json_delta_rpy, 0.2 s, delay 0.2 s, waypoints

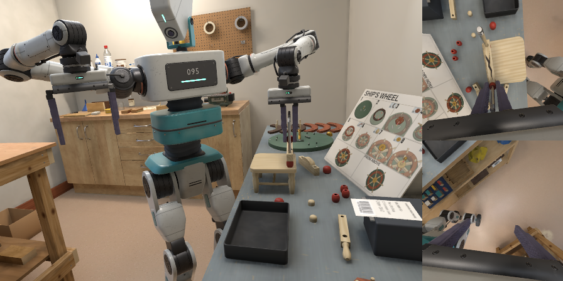R 284 -389 246, 0 0 -100, 0 -100 0, 128. L 429 195 144, 0 0 -100, -70 -71 0, 19. Base. Camera 1086 -444 392, -86 45 -25, 48 87 -9

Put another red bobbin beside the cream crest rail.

{"left": {"position": {"x": 0.0, "y": 0.0, "z": 28.0}, "rotation": {"roll": -0.2, "pitch": -0.2, "yaw": -0.6}, "grip": 0.00}, "base": {"forward": -0.2, "left": -0.1, "turn_left": 0.0}}
